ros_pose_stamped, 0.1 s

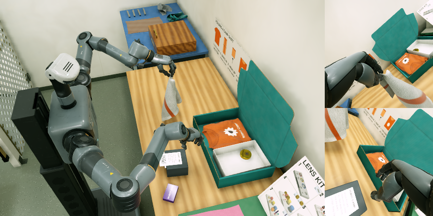R 555 -151 180, -1 1 -100, 88 47 -1, 45, tips 17 16 124, 26 77 125, 6 78 125, -15 78 121. L 551 200 355, 28 -6 -96, -94 19 -29, 0, tips 18 -43 121, 25 -58 125, 6 -58 124, -13 -53 121. Base. Camera 296 -936 1214, 13 71 -69, 97 -23 -6
right_pose: {position: {x: 0.5554, y: -0.1508, z: 0.1803}, orientation: {x: -0.512, y: -0.859, z: 0.000, w: 0.008}}
right_gripper: {position: 0.0450}
right_thumb: {thumb_x: 0.0170, thumb_y: 0.0163, thumb_z: 0.1237}
right_index: {index_x: 0.0263, index_y: 0.0775, index_z: 0.1249}
right_middle: {middle_x: 0.0056, middle_y: 0.0781, middle_z: 0.1247}
right_ring: {ring_x: -0.0154, ring_y: 0.0782, ring_z: 0.1210}
left_pose: {position: {x: 0.5512, y: 0.2004, z: 0.3552}, orientation: {x: -0.628, y: 0.765, z: -0.111, w: 0.092}}
left_gripper: {position: 0.0000}
left_thumb: {thumb_x: 0.0176, thumb_y: -0.0430, thumb_z: 0.1214}
left_index: {index_x: 0.0245, index_y: -0.0585, index_z: 0.1247}
left_middle: {middle_x: 0.0056, middle_y: -0.0583, middle_z: 0.1243}
left_ring: {ring_x: -0.0131, ring_y: -0.0528, ring_z: 0.1207}
base: {forward: 0.0000, left: 0.0000, turn_left: 0.000}

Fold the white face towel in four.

right_pose: {position: {x: 0.5548, y: -0.1452, z: 0.1812}, orientation: {x: -0.520, y: -0.854, z: -0.011, w: 0.027}}
right_gripper: {position: 0.0454}
right_thumb: {thumb_x: 0.0171, thumb_y: 0.0155, thumb_z: 0.1238}
right_index: {index_x: 0.0264, index_y: 0.0775, index_z: 0.1249}
right_middle: {middle_x: 0.0056, middle_y: 0.0780, middle_z: 0.1247}
right_ring: {ring_x: -0.0156, ring_y: 0.0783, ring_z: 0.1209}
left_pose: {position: {x: 0.5522, y: 0.2021, z: 0.3571}, orientation: {x: -0.597, y: 0.789, z: -0.115, w: 0.087}}
left_gripper: {position: 0.0004}
left_thumb: {thumb_x: 0.0205, thumb_y: -0.0658, thumb_z: 0.1094}
left_index: {index_x: 0.0236, index_y: -0.0406, index_z: 0.1174}
left_middle: {middle_x: 0.0056, middle_y: -0.0498, middle_z: 0.1202}
left_ring: {ring_x: -0.0132, ring_y: -0.0527, ring_z: 0.1207}
